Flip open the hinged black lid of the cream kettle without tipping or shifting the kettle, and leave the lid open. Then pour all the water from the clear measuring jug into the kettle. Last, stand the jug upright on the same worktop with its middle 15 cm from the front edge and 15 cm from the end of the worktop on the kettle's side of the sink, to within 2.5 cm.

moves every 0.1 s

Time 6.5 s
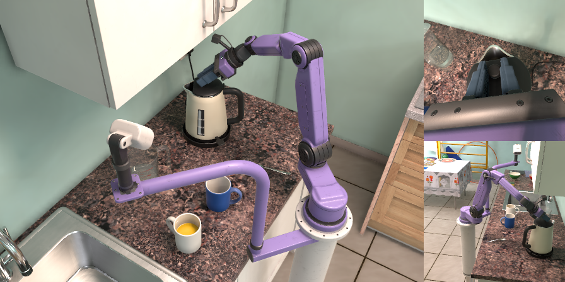C544 R491724557422563504505500600023e566662501

R505489500501500504500
R508485500501500506500
R511482500500500508500
R514482499500500509500
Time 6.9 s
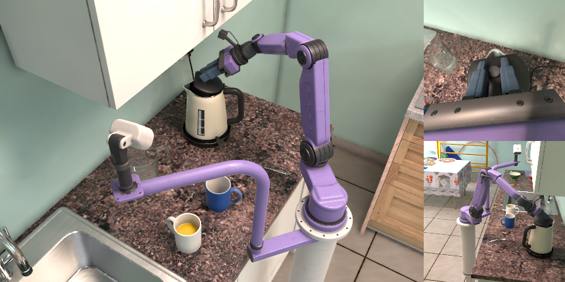C544 R494718557417556504505500600024e570661499

R517483499501500508500
R518487499501500508500
R519489499500500508500
R521492500500500508500
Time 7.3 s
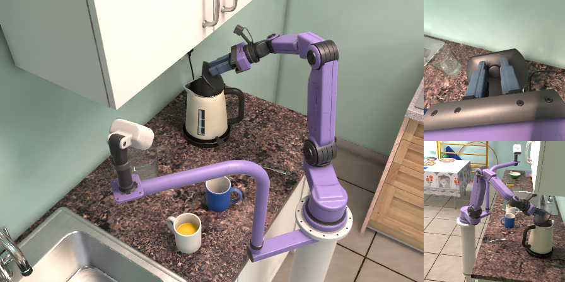C544 R502712557410544504505500600024e576660496

R521494499501500508500
R518497499501500506500
R514499500500500505500
R511501500500500504500
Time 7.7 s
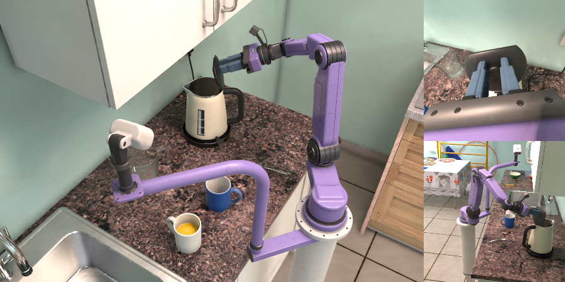C544 R510709557406534505505500600024e580659496

R508501500500500502518
R504501500
R501501500
hold
